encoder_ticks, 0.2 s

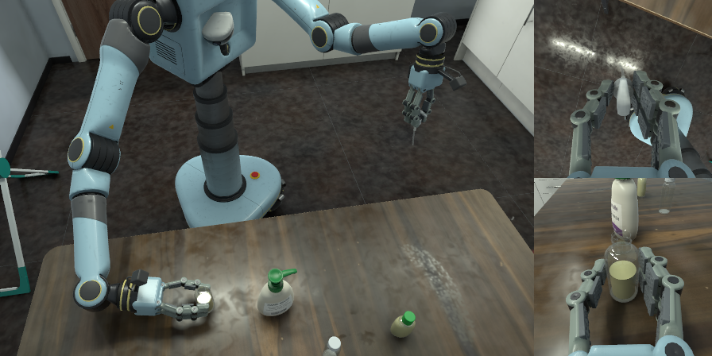R joints 19 52 40 136 -75 74, 514 -582 792, 77 60 -20, 61 -79 1, 36. L joints 70 -12 51 3 -106 163, 689 85 922, 15 -17 -97, -48 -87 8, 22. Torso joints 347. Camera 835 -767 1571, -40 52 -75, 81 59 -2
2265,2641,2500,3598,1197,2891,36,2842,1911,2631,2081,842,3905,22,347

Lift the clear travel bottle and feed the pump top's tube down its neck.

2246,2651,2544,3613,1210,2910,0,2843,1912,2630,2081,843,3905,0,347
